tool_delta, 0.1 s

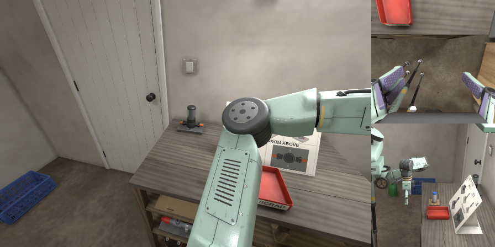R 433 288 90, 0 100 0, 97 0 -25, 120. Base. Head 15 31. Camera 522, 0 51 86, 100 0 0

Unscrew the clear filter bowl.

R500500500500500500501 B526536500
